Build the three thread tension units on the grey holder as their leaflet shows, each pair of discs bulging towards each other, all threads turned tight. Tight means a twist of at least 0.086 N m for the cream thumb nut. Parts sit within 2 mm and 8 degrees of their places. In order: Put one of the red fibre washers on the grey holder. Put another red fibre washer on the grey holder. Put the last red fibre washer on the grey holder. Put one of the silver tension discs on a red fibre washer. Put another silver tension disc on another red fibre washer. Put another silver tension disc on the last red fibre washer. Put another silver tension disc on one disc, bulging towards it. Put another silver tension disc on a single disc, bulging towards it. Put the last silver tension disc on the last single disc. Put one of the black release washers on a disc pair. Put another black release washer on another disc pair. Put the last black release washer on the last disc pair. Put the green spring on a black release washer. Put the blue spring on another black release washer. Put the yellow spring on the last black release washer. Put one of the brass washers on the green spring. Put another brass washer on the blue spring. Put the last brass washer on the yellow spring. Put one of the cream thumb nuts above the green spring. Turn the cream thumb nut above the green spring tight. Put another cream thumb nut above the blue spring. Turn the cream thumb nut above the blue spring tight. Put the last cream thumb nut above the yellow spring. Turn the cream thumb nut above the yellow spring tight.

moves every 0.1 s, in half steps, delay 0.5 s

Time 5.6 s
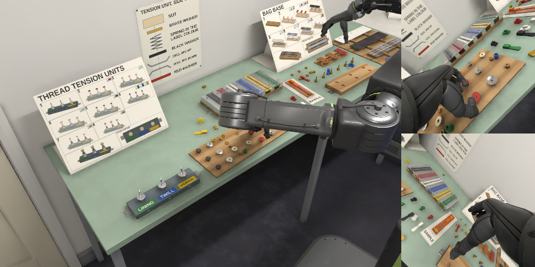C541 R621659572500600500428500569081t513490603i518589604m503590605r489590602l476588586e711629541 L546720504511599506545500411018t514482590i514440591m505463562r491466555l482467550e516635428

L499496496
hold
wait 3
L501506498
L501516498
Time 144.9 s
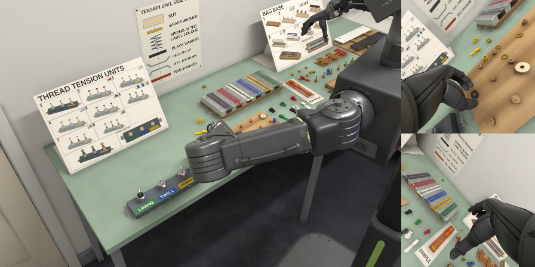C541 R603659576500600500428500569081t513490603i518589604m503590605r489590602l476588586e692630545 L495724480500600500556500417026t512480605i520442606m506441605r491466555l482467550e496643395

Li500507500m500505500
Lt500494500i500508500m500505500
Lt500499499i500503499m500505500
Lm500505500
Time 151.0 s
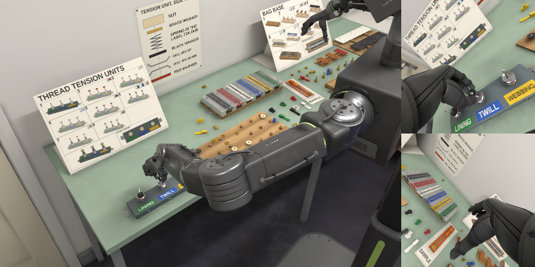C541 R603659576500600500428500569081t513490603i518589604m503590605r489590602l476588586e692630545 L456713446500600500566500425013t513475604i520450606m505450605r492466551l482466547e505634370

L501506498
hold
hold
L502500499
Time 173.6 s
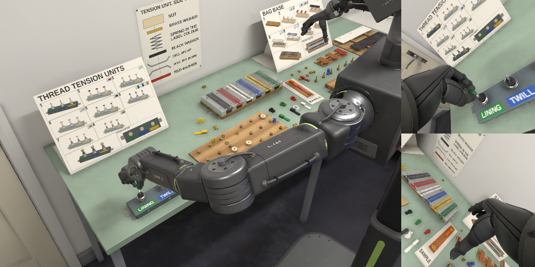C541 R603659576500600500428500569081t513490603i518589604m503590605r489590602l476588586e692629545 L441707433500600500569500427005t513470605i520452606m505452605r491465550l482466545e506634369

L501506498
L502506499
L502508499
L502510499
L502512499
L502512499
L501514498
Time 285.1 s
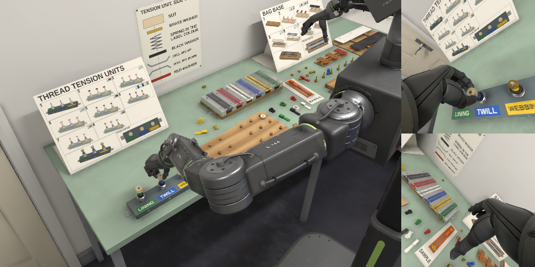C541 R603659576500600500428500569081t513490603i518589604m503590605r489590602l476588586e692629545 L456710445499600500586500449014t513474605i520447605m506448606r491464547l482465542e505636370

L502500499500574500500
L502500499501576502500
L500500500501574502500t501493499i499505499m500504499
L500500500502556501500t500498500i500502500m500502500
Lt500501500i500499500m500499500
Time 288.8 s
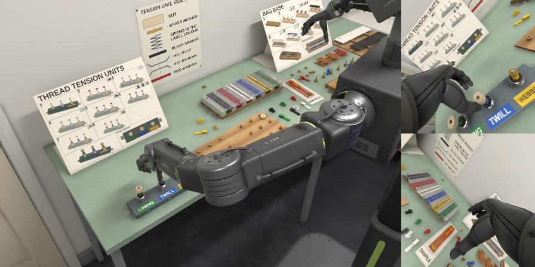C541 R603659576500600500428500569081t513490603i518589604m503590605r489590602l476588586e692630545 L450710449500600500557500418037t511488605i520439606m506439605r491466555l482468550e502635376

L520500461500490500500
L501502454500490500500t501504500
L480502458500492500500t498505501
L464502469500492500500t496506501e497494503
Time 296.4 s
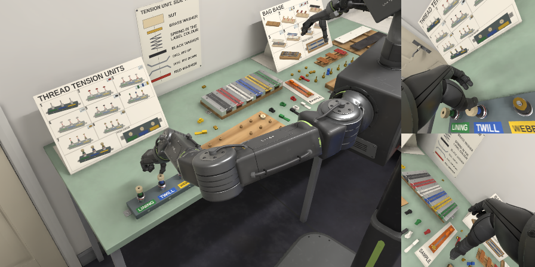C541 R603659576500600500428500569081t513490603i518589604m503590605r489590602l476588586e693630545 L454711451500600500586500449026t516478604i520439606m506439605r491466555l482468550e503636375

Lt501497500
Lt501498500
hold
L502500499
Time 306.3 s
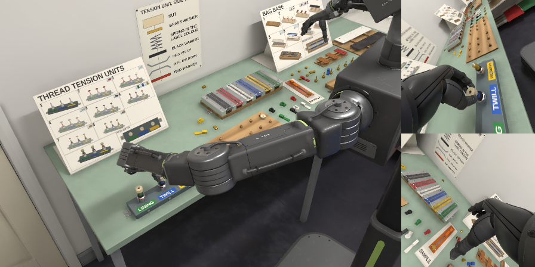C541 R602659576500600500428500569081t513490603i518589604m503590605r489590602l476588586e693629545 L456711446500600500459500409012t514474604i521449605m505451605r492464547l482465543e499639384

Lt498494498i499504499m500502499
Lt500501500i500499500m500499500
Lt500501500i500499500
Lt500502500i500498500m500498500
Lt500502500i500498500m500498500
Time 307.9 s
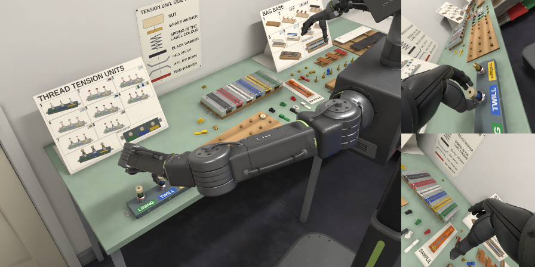C541 R603659576500600500428500569081t513490603i518589604m503590605r489590602l476588586e692629545 L456711445500600500463500407029t513481604i520440606m505440605r492466554l482466548e499639383

L502486499
L507474504
L524462520
L548462543500502500500
L573470565500504500500
L593482584500510500500e498486507
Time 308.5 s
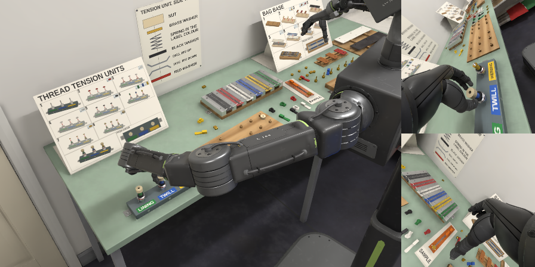C541 R603659576500600500428500569081t513490603i518589604m503590605r489590602l476588586e692629545 L456711445500600500463500407029t513481604i520440606m505440605r492466555l482467550e499639383

L604494595500514500500e491490526
L608500600502520499500e486490539
L610504600502524499500
L610508600502526499500
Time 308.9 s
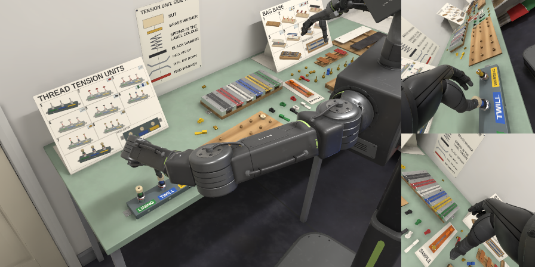C541 R603659576500600500428500569081t513490603i518589604m503590605r489590602l476588586e692629545 L461706450500600500462500407029t513481604i520440606m505440605r492466555l482467550e500637381

L612512599500526500500
L612514599500526500500
L612516599500526500500e487504591
L610518600502526499500e491508598
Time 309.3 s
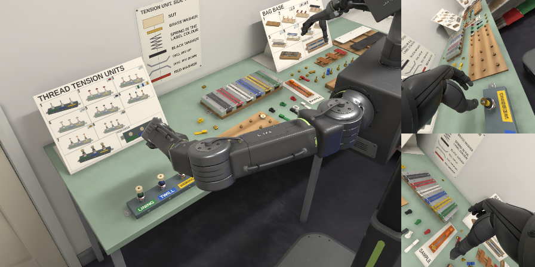C541 R603659576500600500428500569081t513490603i518589604m503590605r489590602l476588586e692630545 L477705466500600500454500411029t513481604i520440606m505440605r492466555l482467550e498635386

L610518600502526499500e495510607
L610518600502524499500e501514614
L610518600502524499500e508516616
L612518599502524499500e516516620
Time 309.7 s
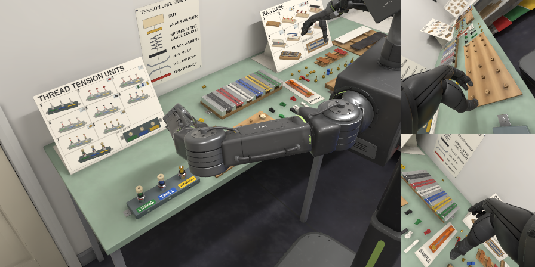C541 R603659576500600500428500569081t513490603i518589604m503590605r489590602l476588586e692630545 L493708482499600500442499418029t513481604i520440606m505440605r492466555l482467550e495636398

L609520598500526500500e524520622
L609520598500526500500e534522626
L609518598500526500500e543528621
L609518598502526499500e552528623
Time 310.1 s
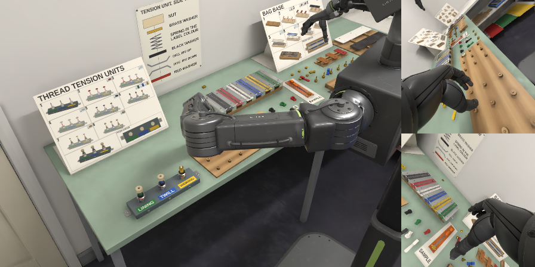C541 R603659576500600500428500569081t513490603i518589604m503590605r489590602l476588586e693629545 L510711498500600500432500427029t513481604i520440606m505440605r492466555l482467550e495638415

L609518598502526499500e563534617
L608518596502524499500e573532616
L601516592502520499500e578532607
L591514580502516501500e577530595
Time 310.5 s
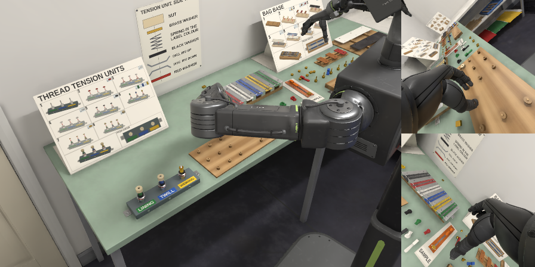C541 R603659576500600500428500569081t513490603i518589604m503590605r489590602l476588586e693629545 L526714514500600499422499437029t513481604i520440606m505440605r492466555l482467550e499641434

L572512563502510501500e564524571
L551508546e550516550
L530504527
hold
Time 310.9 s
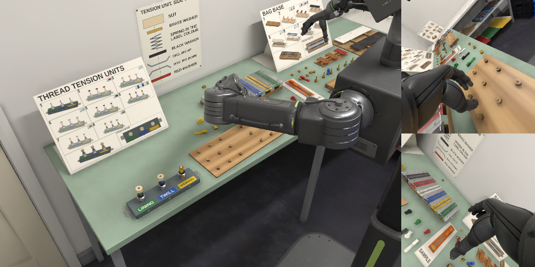C541 R603659576500600500428500569081t513490603i518589604m503590605r489590602l476588586e693629545 L543717529500600499415500448029t513481604i520440606m505440605r492466555l482467550e509645452

hold
hold
hold
hold
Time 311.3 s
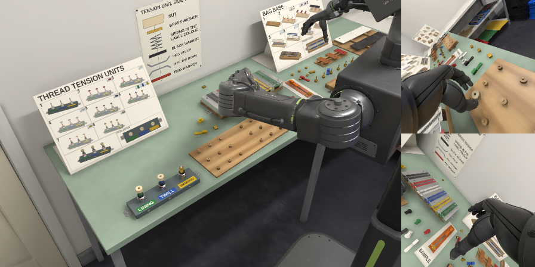C541 R603659576500600500428500569081t513490603i518589604m503590605r489590602l476588586e693629545 L552719538500600499412499452029t513481604i520440606m505440605r492466555l482467550e517648462

hold
L499498496
L496498495
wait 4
L501512498
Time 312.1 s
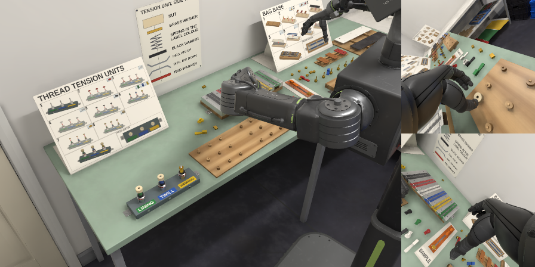C541 R603659576500600500428500569081t513490603i518589604m503590605r489590602l476588586e693629545 L553719539500600500412500452029t513481604i520440606m505440605r492466555l482467550e518648462

L499526498
L499538498
L498542499
L499532498
hold
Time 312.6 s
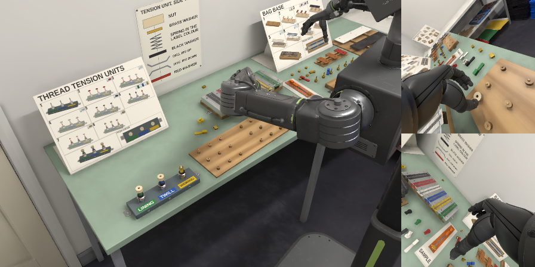C541 R603659576500600500428500569081t513490603i518589604m503590605r489590602l476588586e693629545 L553719539500600500412500452029t513481604i520440606m505440605r492466555l482467550e518649462

hold
Lt500498500i499504499m500502500
Lt500496500i499506499m500505500
Li500505500
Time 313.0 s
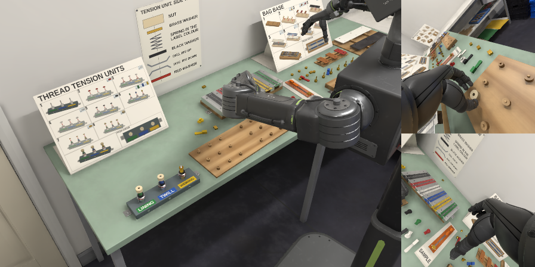C541 R603659576500600500428500569081t513490603i518589604m503590605r489590602l476588586e693629545 L552724539500600500412500452029t513481604i520440606m505440605r492466555l482467550e520653462

Lt500497500i500504500m501505500
Lt500497500i500504500m501505500
Li500505500m500505500
Lt500497500m500505500
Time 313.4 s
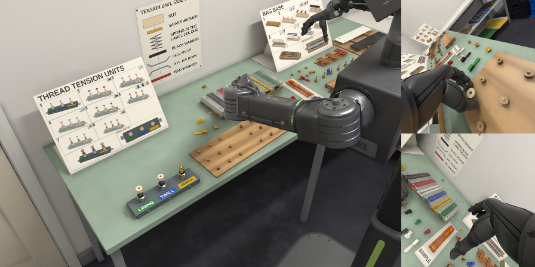C541 R603659576500600500428500569081t513490603i518589604m503590605r489590602l476588586e693629545 L552726539500600500412500452027t513480604i520442605m505441605r492466555l482467550e520654463

Lt500499500i500500499m500501500
Lt501494499i499501499m500502499r500500499l500500499
Lt501491498i499502499m500503498r500500497l500500498
hold
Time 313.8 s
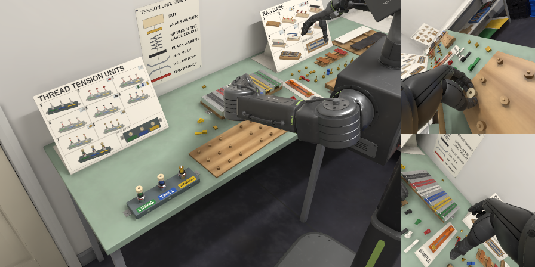C541 R603659576500600500428500569081t513490603i518589604m503590605r489590602l476588586e693629545 L552726539500600500412500452017t513477604i520447605m506447605r492466555l482467550e520654462

Lt500491498i500505499m499505498l501500498
Lr500500498l501499498
Lr500500498
Li499504499m500505498r500500498l500500498
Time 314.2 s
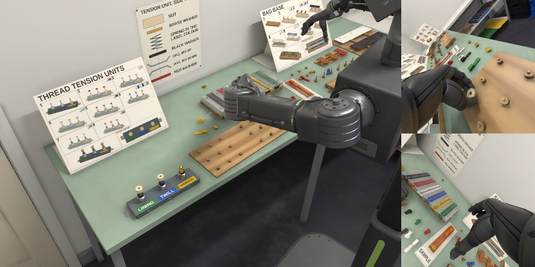C541 R603659576500600500428500569081t513490603i518589604m503590605r489590602l476588586e693629545 L552726539500600500412500452016t513476604i520448605m506448606r492466555l482467549e520654462

hold
Lr500500498l500500498
hold
L501490496
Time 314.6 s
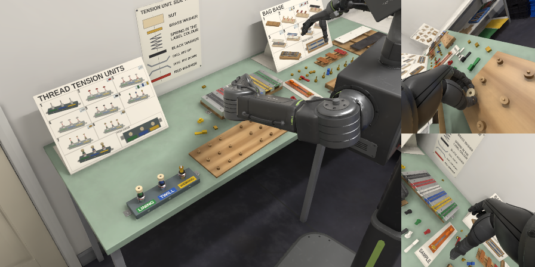C541 R603659576500600500428500569081t513490603i518589604m503590605r489590602l476588586e693629545 L552726539500600500412500452014t513475604i520449605m505448605r492466552l483467547e520654462

L501482496500498500500r500499498l500499499
L499466496500486500500
L499454496500470500500e472452489
L493448490500458500500e461434480
L484446480500452500500r499499499l500499499e457422475
L472458466499450498500e457420466
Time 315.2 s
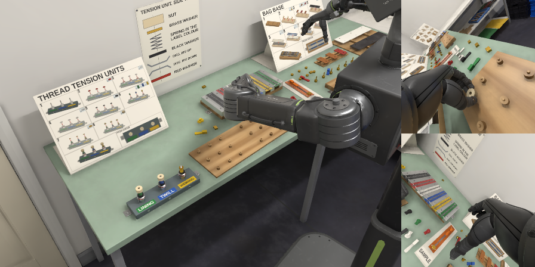C541 R603659576500600500428500569081t513490603i518589604m503590605r489590602l476588586e693629545 L552726539500600500412500452014t513476604i520449605m505448605r492466549l482467544e520653462

L458468454499450498500e457428460
L444480441499450498500e454430449
L435484431500450500500e456436442
L429486425500448500500e459438437
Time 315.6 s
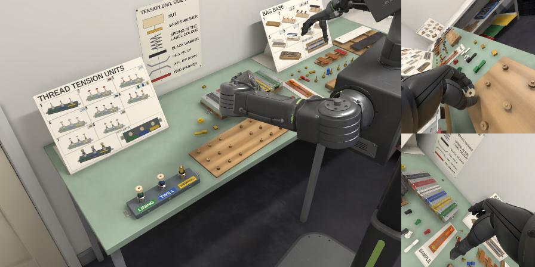C541 R603659576500600500428500569081t513490603i518589604m503590605r489590602l476588586e692630545 L552719539499600500421499439014t513476604i520449605m505448605r492466548l482466543e514644460

L427486421499448498500e458454427
Re499502502 L427486419499448498500e451488408
L427486419499450498500e448514390
Re498500501 L425488419502448499500e452528385
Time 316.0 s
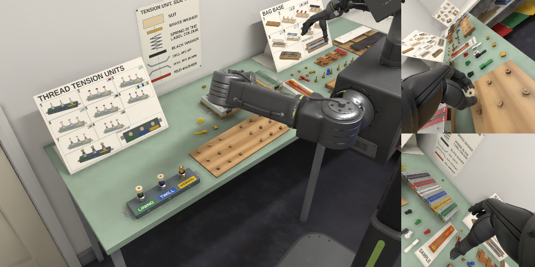C541 R603659576500600500428500569081t513490603i518589604m503590605r489590602l476588586e693630545 L545715532499600500440499420014t513476604i520449605m505448605r491465547l482465542e508632452

L423488420500448500500
L423490420500448500500
L424486422500448500500
L424488422500448500500
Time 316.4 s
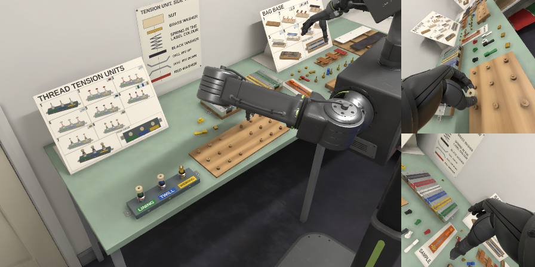C541 R603659576500600500428500569081t513490603i518589604m503590605r489590602l476588586e693629545 L534713520500600500464499407014t513476604i520449605m505448605r491465547l482465542e500628439

L424488422500448500500
L424488422500450500500
L423488420500450500500e501504410
L421488421500450500500e506500417
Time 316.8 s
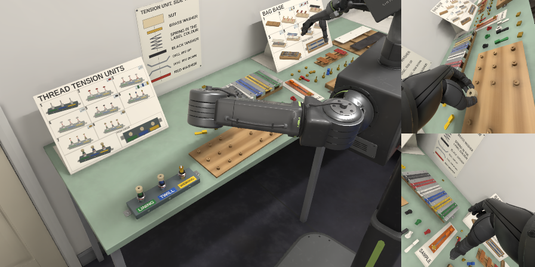C541 R603659576500600500428500569081t513490603i518589604m503590605r489590602l476588586e693629545 L522711508500600500491500400014t513476604i520449605m505448605r491465547l482465542e495632421

L423488420498448501500
L424488422498448501500
L424488422499448502500
L424488422501448502500
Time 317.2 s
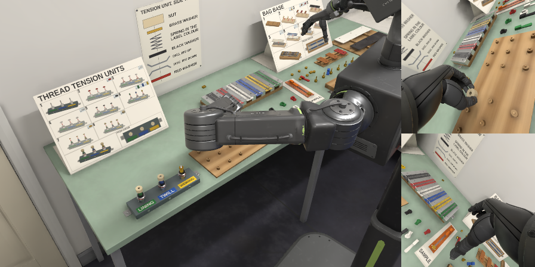C541 R603659576500600500428500569081t513490603i518589604m503590605r489590602l476588586e693629545 L510709496500600500518500402014t513476604i520449605m505448605r491465547l482465542e494634405

L423488420501448502500
L423488420500450500500
L424488422498450501500e517494449
L426490423498450501500
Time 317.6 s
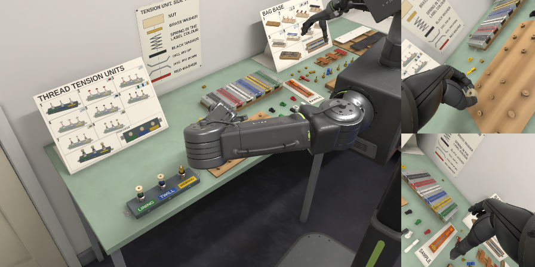C541 R603659576500600500428500569081t513490603i518589604m503590605r489590602l476588586e692630545 L498707484500600500544500410014t513476604i520449605m505448605r491465547l482465542e496634393

L430492429498450501500
L440498436500464500500
L449502446
L464510460
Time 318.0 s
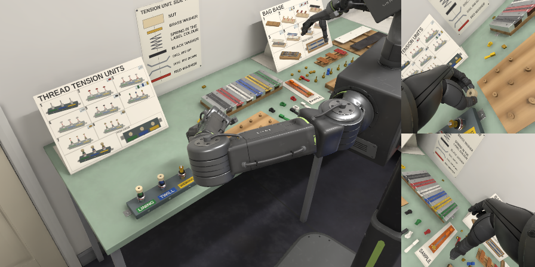C541 R603659576500600500428500569081t513490603i518589604m503590605r489590602l476588586e692630545 L487706472500600500567500426014t513476604i520449605m505448605r491465547l482465542e499634382

L478514475
L490512488
L496506495499498502500
hold
